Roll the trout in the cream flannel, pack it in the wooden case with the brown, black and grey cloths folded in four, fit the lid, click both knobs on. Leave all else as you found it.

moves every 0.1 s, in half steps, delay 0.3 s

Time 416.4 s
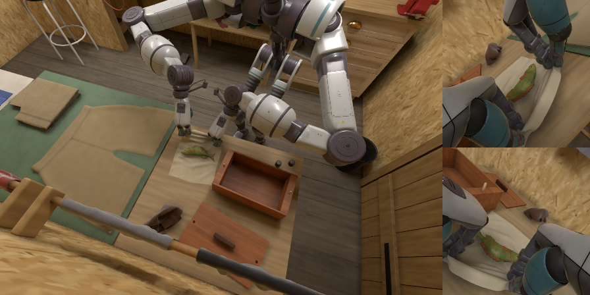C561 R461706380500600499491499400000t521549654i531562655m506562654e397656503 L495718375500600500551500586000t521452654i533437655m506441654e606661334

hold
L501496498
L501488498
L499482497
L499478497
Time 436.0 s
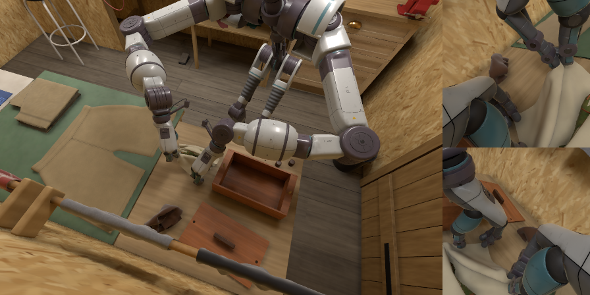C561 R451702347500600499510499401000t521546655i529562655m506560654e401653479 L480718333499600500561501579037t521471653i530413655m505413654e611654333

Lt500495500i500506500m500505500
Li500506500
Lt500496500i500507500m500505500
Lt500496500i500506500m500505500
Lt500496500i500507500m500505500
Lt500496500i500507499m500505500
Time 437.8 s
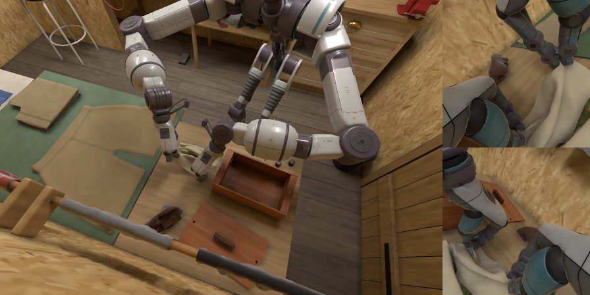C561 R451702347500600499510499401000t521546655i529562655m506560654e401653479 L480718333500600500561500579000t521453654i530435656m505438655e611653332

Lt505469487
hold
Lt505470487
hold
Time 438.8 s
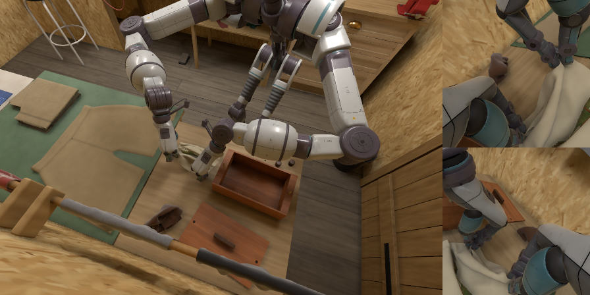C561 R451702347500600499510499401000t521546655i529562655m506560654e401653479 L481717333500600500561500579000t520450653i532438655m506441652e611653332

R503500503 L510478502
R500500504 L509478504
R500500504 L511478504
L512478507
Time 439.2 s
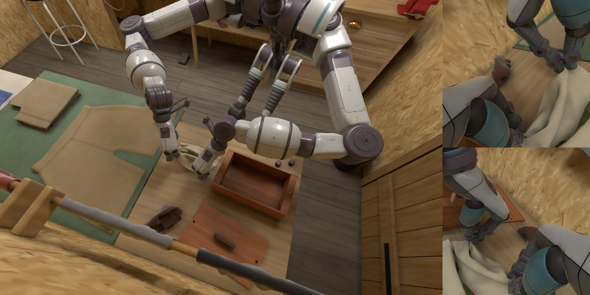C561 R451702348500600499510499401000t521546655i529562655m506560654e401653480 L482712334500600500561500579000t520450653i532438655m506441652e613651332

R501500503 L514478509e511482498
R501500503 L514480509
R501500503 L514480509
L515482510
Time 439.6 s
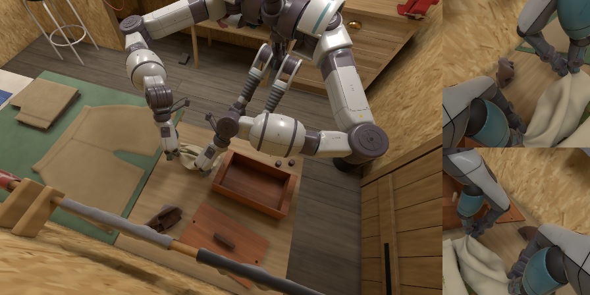C561 R451702349500600499510499401000t521546655i529562655m506560654e400653480 L485708335500600500561500579000t520450653i532438655m506441652e616649332

R499500502 L514484509
L512488509
L509490510
R500500500
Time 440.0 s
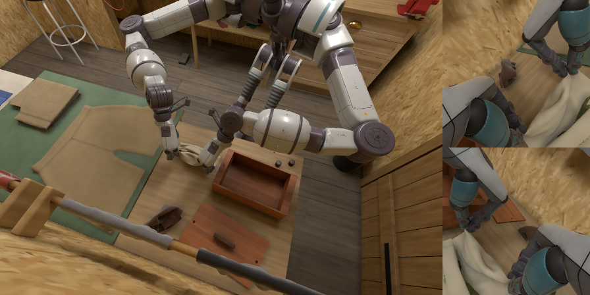C561 R452702349500600499510499401000t521546655i529562655m506560654e400653481 L488704337500600500561500579000t520450653i532438655m506441652e618647332

L502500501
hold
hold
hold
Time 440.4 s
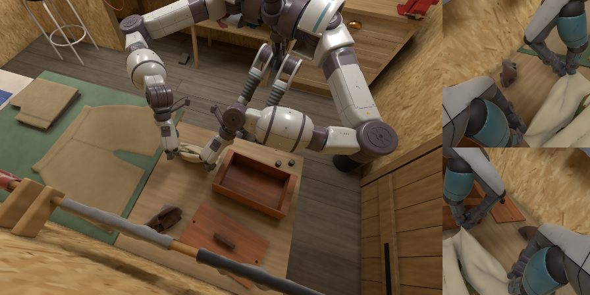C561 R452702349500600499510499401000t521546655i529562655m506560654e400653481 L489702338500600500561500579000t520450653i532438655m506441652e619646332

hold
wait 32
R503500510 L502498507
R506498517 L503498514
R506498524 L506496519
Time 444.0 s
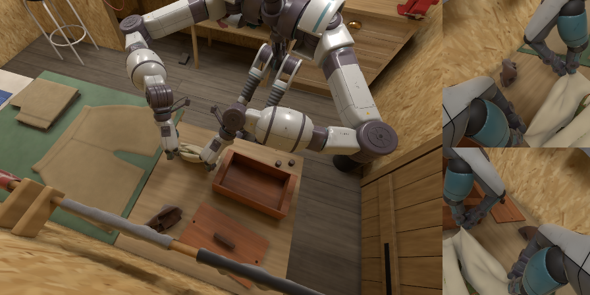C561 R452702349500600499510499401000t521546655i529562655m506560654e400653481 L489702338500600500561500579000t520450653i532438655m506441652e619646332

R507498526 L507496522
R509498527 L507498522
R508500529 L507500522
R508502531 L507502526
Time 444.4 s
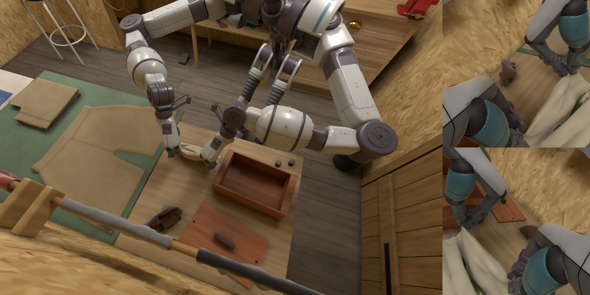C561 R453702354499600499510499401000t521546655i529562655m506560654e399653484 L490702342500600500561500579000t520450653i532438655m506441652e619647332

R510502531e493492523 L508502529e498498499
R509508533 L508506529e498498499
R509514533 L510512530
R510522531503498499500 L510520530
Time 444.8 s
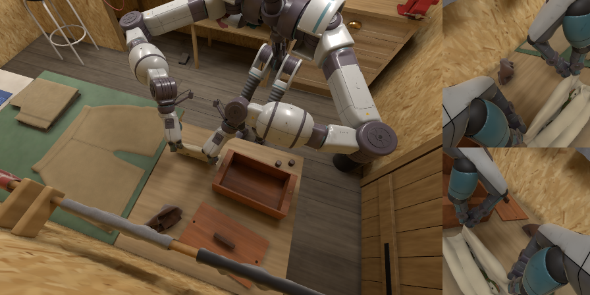C561 R455702361499600499510499401000t521546655i529562655m506560654e398652490 L492702348500600500561500579000t520450653i532438655m506441652e619647332

R506526530 L508522529
R506524528 L507522526
R505524526 L507522526
R504524523 L509522522
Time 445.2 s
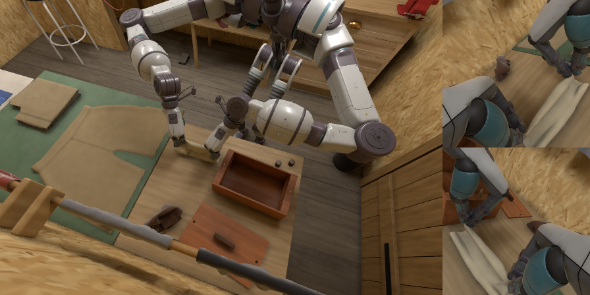C561 R456705367500600500511500401000t521546655i529562655m506560654e398653495 L494705353500600500561500579000t520450653i532438655m506441652e619649333

R505524521 L507524520
R504522517 L506524517
R504522517 L505522515e497506501
R503520514 L504518512
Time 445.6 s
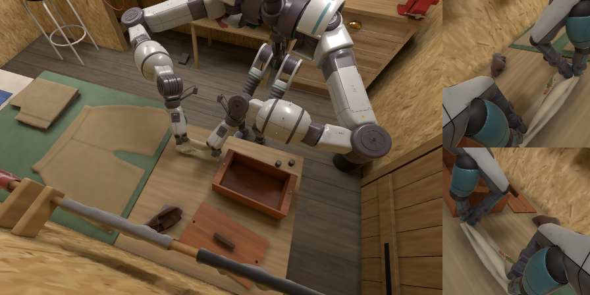C561 R458711373500600500511500401000t521546655i529562655m506560654e398655500 L496711359500600500561500579000t520450653i532438655m506441652e619653334

R502518511 L502514511
L502510507
R501504503
hold
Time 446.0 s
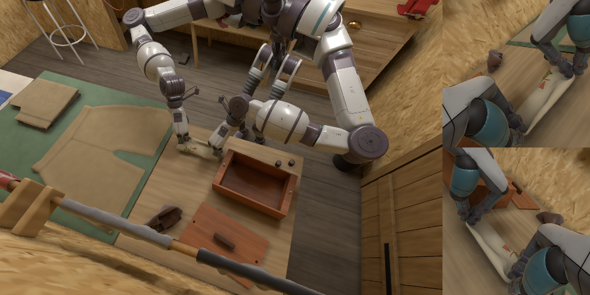C561 R458715376500600500511500401000t521546655i529562655m506560654e398657503 L497715362500600500561500579000t520450653i532438655m506441652e619655334

hold
hold
R499502502t504530488i500483493m500495496 L502500501t505475490i497516493m500502498
R499502504t502512495i500501500m499507499 L503502503t503493496i498500499m500491501
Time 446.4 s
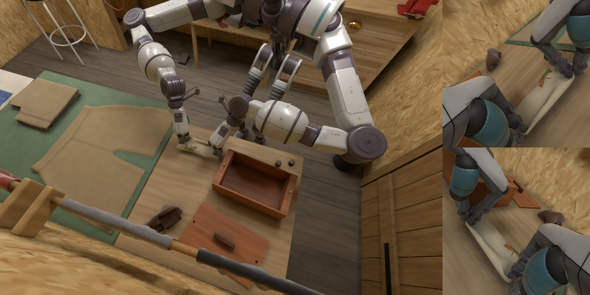C561 R458716376500600500511500401000t521546655i529562655m506560654e398657503 L497715362500600500561500579000t520450653i532438655m506441652e619655334

R500502506t500493498i499515501m499518501 L504502506t502511500i499485500m500485502
R499502508t499485500i496520501m500522502 L504502506t502518501i499482500m500479503
Rt501481501i498522500m500517501 L502500505t502520501i499481499m500485501
R498500506t500490501i498510499m500507500 L502500505t500510500i499491499
R500502506t500498500i498502499 L502502505t500502500i500498500
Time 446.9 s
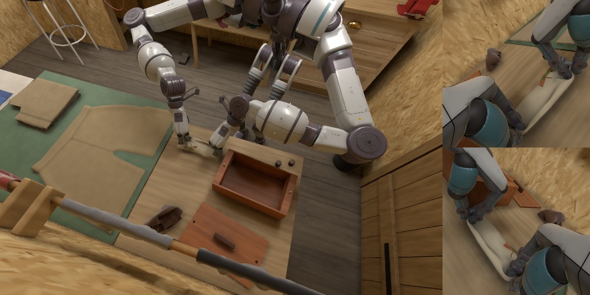C561 R458716377500600500511500401004t521547652i531570655m505572654e398657504 L497716363500600500561500579003t521454652i531430655m506430654e619656334

R500502506 L505502504
R500502506i500498500 L504500506
R498500506 L502500505
R499500504
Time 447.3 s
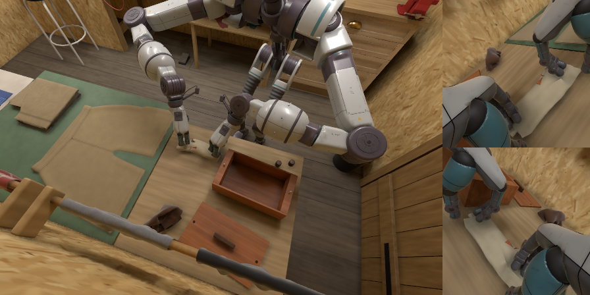C561 R458717379500600500511500401029t521533653i529583655m505583655e398657506 L498716364500600500561500579029t521467653i530417655m506418654e619656334

R499500502
hold
hold
R502502505 L502502505
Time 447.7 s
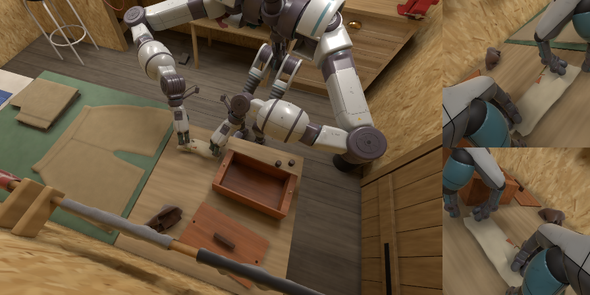C561 R458717380500600500511500401028t521534653i530582655m505583655e398657507 L499716365500600500561500579028t521467653i530418655m506418654e619656334

R505504510 L505504510
R505504515 L505504515
R505504515 L504504517
R506504517 L506502519
R507502522 L507502522
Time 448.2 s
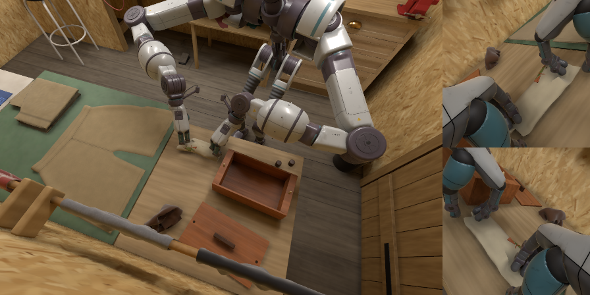C561 R459718382500600500511500401028t521534653i530582655m505583655e398657508 L499717367500600500561500579028t521467653i530418655m506418654e619657335

R506500524 L509500522e494500498
R507500522 L509500522
R508498518 L506498519
R505496515 L505498515
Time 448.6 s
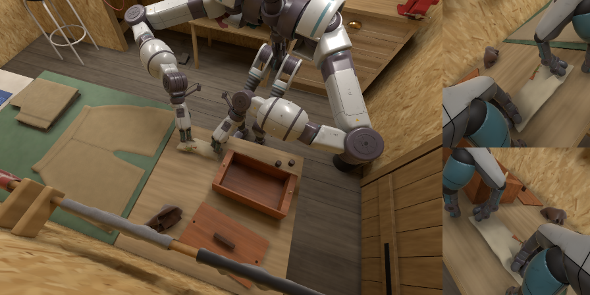C561 R460718386500600500511500401028t521534653i530582655m505583655e398657512 L501717371500600500561500579028t521467653i530418655m506418654e618658335

R502492511 L504492512
R503486510500500500500 L503486510
R503482508 L502482507
R502480505 L502480505
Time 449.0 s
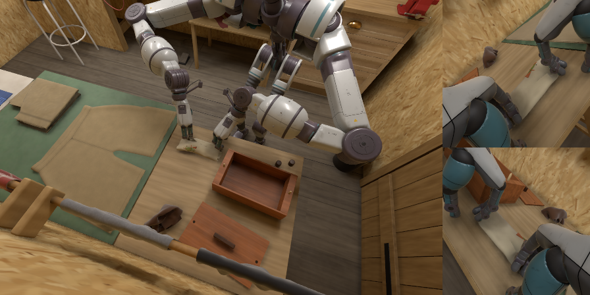C561 R461717389500600500511500401028t521534653i530582655m505583655e397657515 L502717375500600500561500579028t521467653i530418655m506418654e617659335

R501480503 L501480503
R501482503 L499482502
L499490502
L500496500
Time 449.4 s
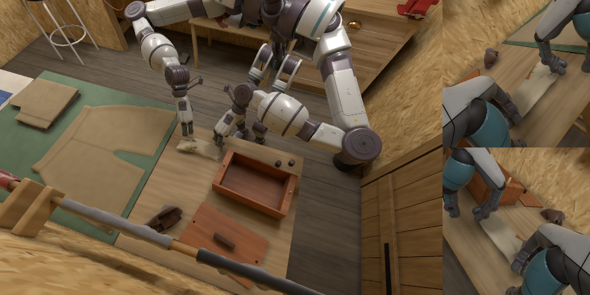C561 R461713391500600499511499401028t521534653i530582655m505583655e397655515 L502712376500600500561500579028t521467653i530418655m506418654e617657334

hold
hold
R498484499t500499500i500502500m500501500e496486499 L499476497t500501500i500499500m500498500e496480494
R496470500t500495500i500505500m500504500 L499450497t500505500i500495500m500494500e495466492
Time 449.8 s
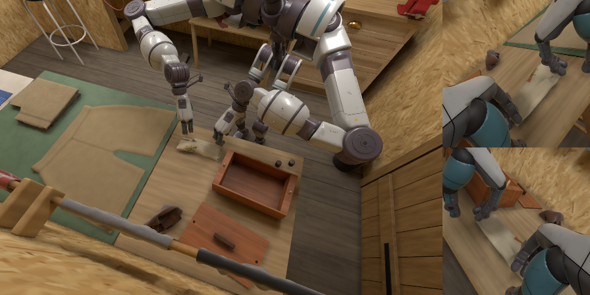C561 R462712391500600500511500401028t521534653i530582655m505583655e397655515 L502711376500600500561500579028t521467653i530418655m506418654e616657334

R490462503t500494500i500506500m500505500 L500438496i500494500e497464492
R490462505m500504500 L499438491t500504500e499464491
R488460504 L497442484
R486460503 L498444478
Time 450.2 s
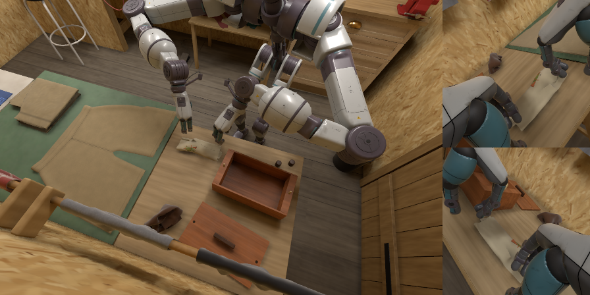C561 R460705391500600499511499401038t521529653i530587655m505587655e396651516 L502700375500600500561500579038t521471653i530413655m506413654e616651333

R483462500 L500448461
R479462499 L503452441
R475462499 L503456420e548464503
R471464498 L504460405e551462506
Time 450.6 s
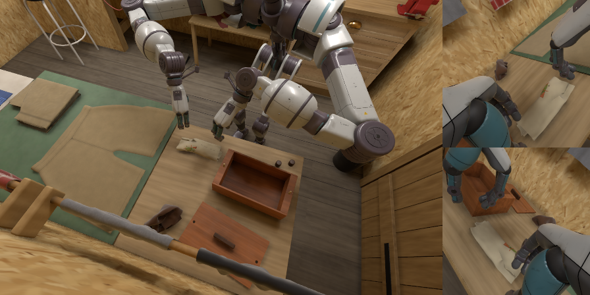C561 R457697392500600499511499401040t521528653i530588655m505588655e395647518 L502688369500600500561500579039t521472653i530412655m506412654e618644332

R472470496 L502468398
R474472495 L500480397
R477476493500502500500 L499494401500502500500
R477480493500504500500 L496500404499504502500
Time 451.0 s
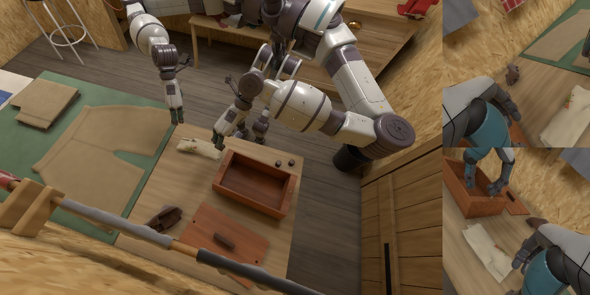C561 R451689391500600499511499401040t521528653i530588655m505588655e395643520 L503680348500600500561499579039t521472653i530411655m506412654e628637333

R481482495500504500500 L492502407499504502500e518494504
R481482495500504500500 L493504412497504501500e512490502
R481482493500504500500 L492504414497504501500
R483486494 L491506415499504502500
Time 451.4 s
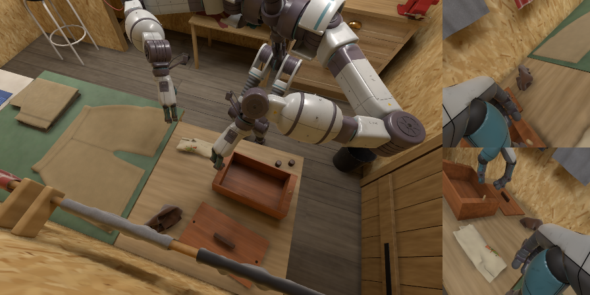C561 R446685390500600499509499400040t521528653i530588655m505588655e395641520 L502679327501600501563499577039t521472653i530411655m506412654e633636334

R487488495502502501500 L491508417499504502500
R487490495502504501500 L491510422500504500500
R489492494500504500500 L490512430
R489496494 L488512436497502501500e484502496
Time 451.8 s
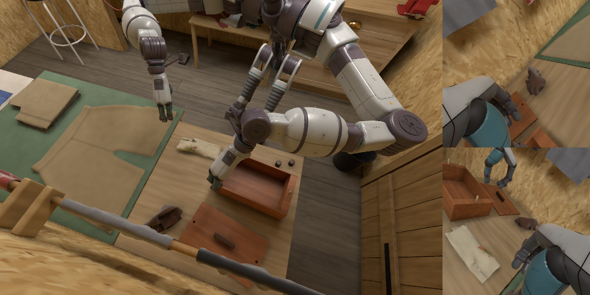C561 R443682389500600500507500400040t521528653i530588655m505588655e394639520 L500680311500600501566499576039t521472653i530411655m506412654e633636334

R491498495500502500500 L490510443497504501500e484502496
R495498496 L491508452e486502497
R499498497 L495508473e494500498
L499502491
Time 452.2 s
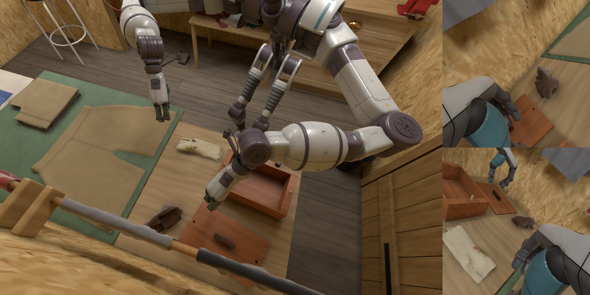C561 R441681387500600500504500400040t521528653i530588655m505588655e394639519 L498682296501600501568499574039t521472653i530411655m506412654e630637333

R500500500
hold
hold
R503502499500502500500
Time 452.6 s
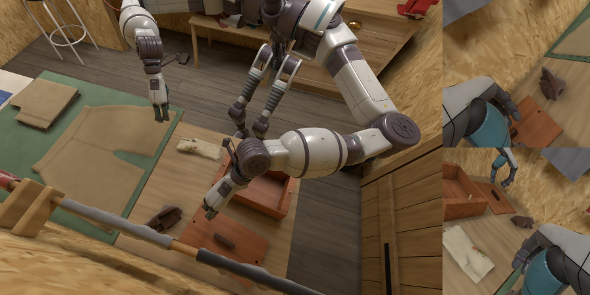C561 R441680387500600500504500400040t521528653i530588655m505588655e394639519 L497683293500600500568499574039t521472653i530411655m506412654e629637333

R508502497500502496500e499496502
R513504494499504491500e500498500
R518506492499506485500e500500496
R524508488500508478500e500506496
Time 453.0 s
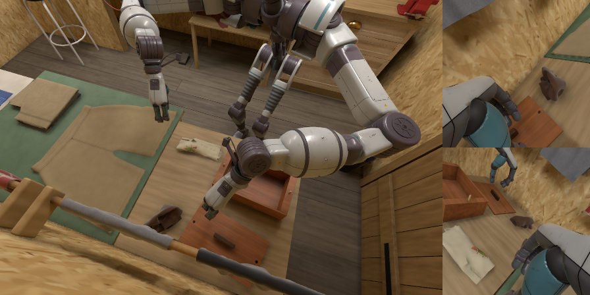C561 R441681387501600500503500400040t521528653i530588655m505588655e394639519 L497683293500600500568499574039t521472653i530411655m506412654e629637333

R530508483499510474500e500508494
R535508481499512470500e501508492
R539508481501514464500e501512492
R545504478501516458500e502512490
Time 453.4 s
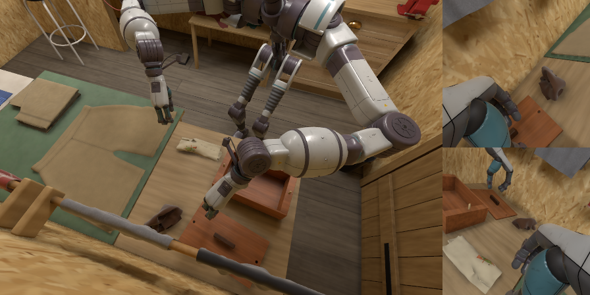C561 R448682383519598499496500400040t521528653i530588655m505588655e394640517 L497683293500600500568500574039t521472653i530411655m506412654e629637333

R547504473501520451500e502514490
R546502468503522448500e502518488
R547496466506526445500e502520488
R544494463508528439500e502520488
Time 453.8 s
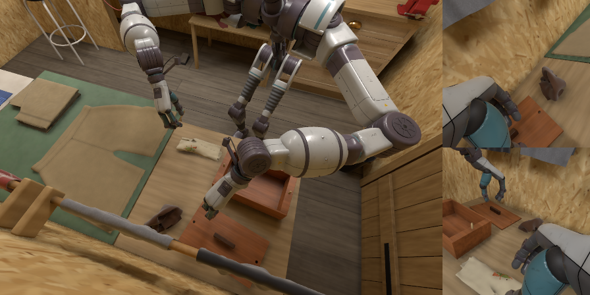C561 R460683378550587496483505402040t521528653i530588655m505588655e394642515 L497683293500600500568500574039t521472653i530411655m506412654e629637333

R537492458510530433500e503520486
R531488452512534430500e504522484
R522486448515538427500e504524484
R510488446518540423500e505528487
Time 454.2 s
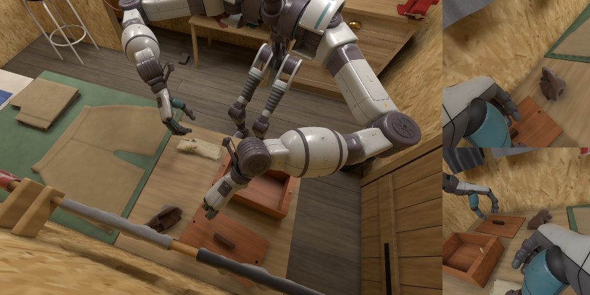C561 R470679369582555487469524408040t521528653i530588655m505588655e395646511 L497683293500600500568500574039t521472653i530411655m506412654e629637333

R497490441520542420500e506526483
R480494439521544416500e506524483
R466496438525546411500e506524483
R451486439524546409500e506520483
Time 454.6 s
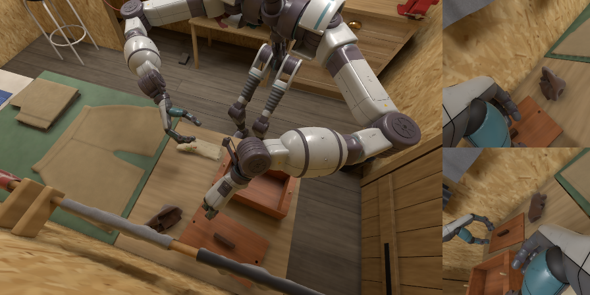C561 R472675355593505464468557424040t521528653i530588655m505588655e396652507 L497683293500600500568500574039t521472653i530411655m506412654e629637333

R439470445523544410500e502508488
R433450456519538415500e497490490
R435430467515532420500e495480496
R435418475514528424500
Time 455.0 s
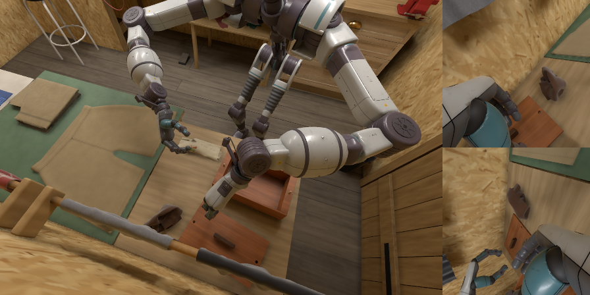C561 R462669343569463437491581442040t521528653i530588655m505588655e398657503 L497683293500600500568500574039t521472653i530411655m506412654e629637333

R437418480513526426500
R437426485512524428500
R438432487512522428500
R439442492511520425500
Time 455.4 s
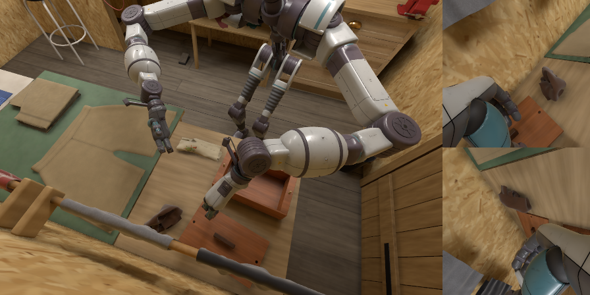C561 R445652336524444421529582450040t521528653i530588655m505588655e397652502 L497683293500600500568500574039t521472653i530411655m506412654e629637333

R444450496511520425500
R449460498513518426500e496478500
R455466500515518427500e496478500
R462472505514516428500e496480505
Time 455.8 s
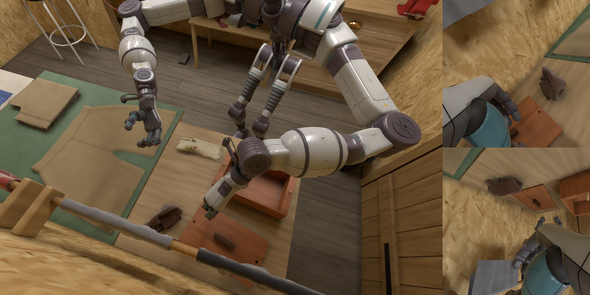C561 R430639333480451415562560450040t521528653i530588655m505588655e395646503 L497683293500600500568500574039t521472653i530411655m506412654e629637333

R471476508513514430500e497476503
R479482511513514430500e497476503
R485488511515514433500
R489490513514514435500
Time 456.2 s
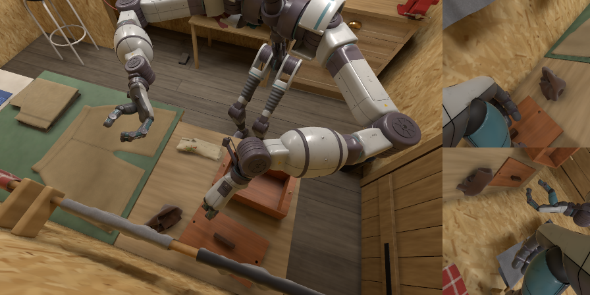C561 R420634334450481416580526446040t521528653i530588655m505588655e394641503 L497683293500600500568500574039t521472653i530411655m506412654e629637333

R488494515516514435500
R487498517517516438500
R485506516519518439500
R486522514521522439500
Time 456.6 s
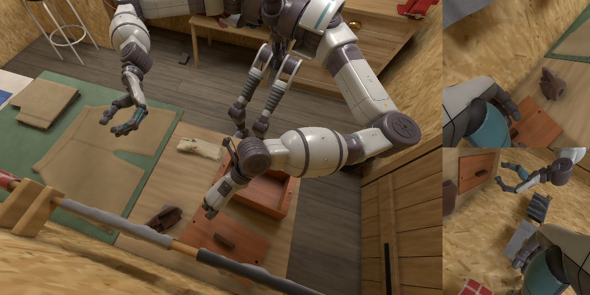C561 R417634337441519422578491439040t521528653i530588655m505588655e394636504 L497683293500600500568500574039t521472653i530411655m506412654e629637333

R487538512524524441500
R492558510531524441500e500492483
R496570509532526444500
R505576510534526449500
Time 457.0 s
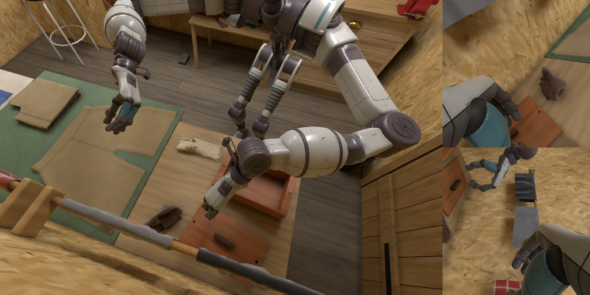C561 R414642342449562440555469422040t521528653i530588655m505588655e394635503 L497683293500600500568500574039t521472653i530411655m506412654e629637333

R510576512535524453500
R516570515531522458500
R517562517529520464500
R518550515527518468500
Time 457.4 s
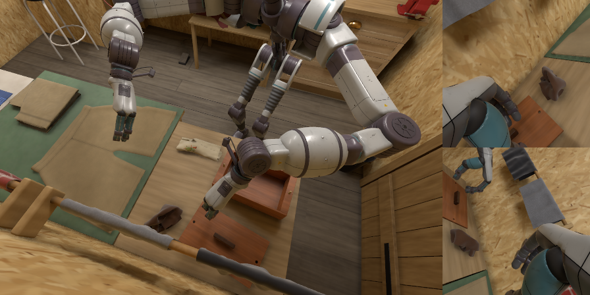C561 R416658345467588464530474408040t521528653i530588655m505588655e394635497 L497683293500600500568500574039t521472653i530411655m506412654e629637333

R520542514525516473500
R518536513521514478500
R517528513518510481500
R513520511515508484500
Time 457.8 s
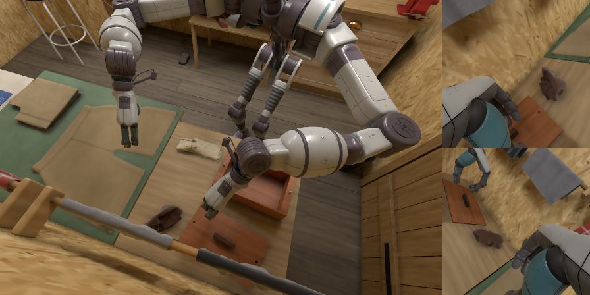C561 R420670350487598487512488401040t521528653i530588655m505588655e395638492 L497683293500600500568500574039t521472653i530411655m506412654e629637333

R510514508511506489500
R507510505507504494500
R503506503503502497500
hold
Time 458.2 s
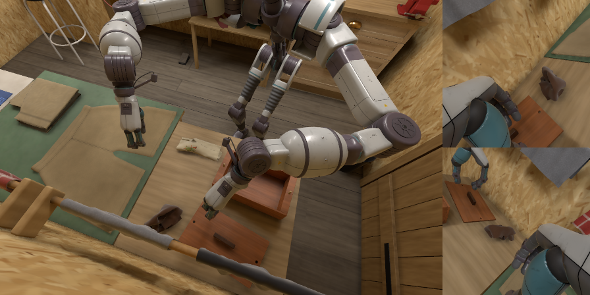C561 R424675353499600499504499400040t521528653i530588655m505588655e396639490 L497683293500600500568500574039t521472653i530411655m506412654e629637333

hold
hold
R498498495 L484502496500496500500
R497500492 L467504492503490499500
R497502490 L457508488503486497500
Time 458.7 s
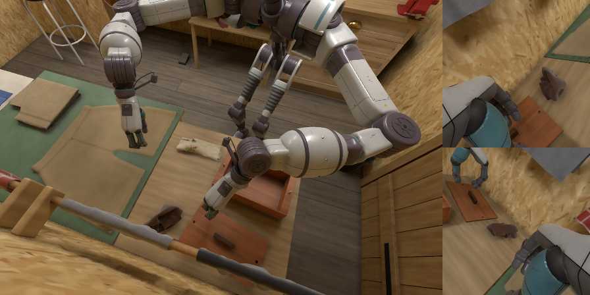C561 R424676353500600500504500400040t521528653i530588655m505588655e396639490 L497683293500600500568500574039t521472653i530411655m506412654e629637333

R495504490 L452510486503484497500
R496502488 L450512485503484497500
R496500488 L448512485503484499500
R496502488 L444514483501482498500
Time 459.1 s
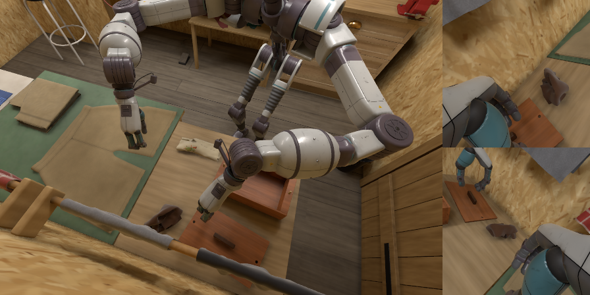C561 R424676351500600500504500400040t521528653i530588655m505588655e396639488 L489685290502600503560497580039t521472653i530411655m506412654e618638331

R495502485 L441518482501480496500e420500496
R493504485 L437520480503478497500e415498498
R494504483 L438522479503478497500
R494506483 L436524476503478497500
